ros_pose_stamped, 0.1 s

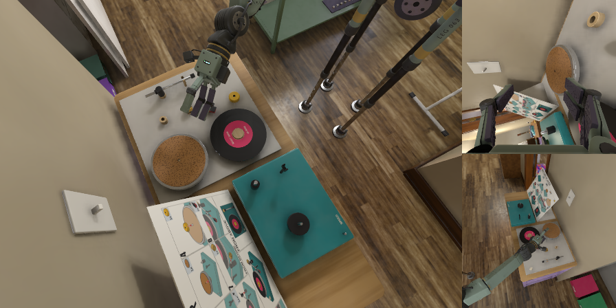R 916 -248 141, 91 24 -33, -32 -9 -94, 90. Base. Camera 1047 31 683, -19 -22 -96, -67 75 -4
pose: {position: {x: 0.9163, y: -0.2480, z: 0.1410}, orientation: {x: -0.647, y: 0.496, z: -0.354, w: 0.459}}
gripper: {position: 0.0901}
base: {forward: 0.0000, left: 0.0000, turn_left: 0.000}

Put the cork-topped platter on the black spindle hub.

pose: {position: {x: 0.9268, y: -0.2455, z: 0.0980}, orientation: {x: -0.646, y: 0.497, z: -0.355, w: 0.458}}
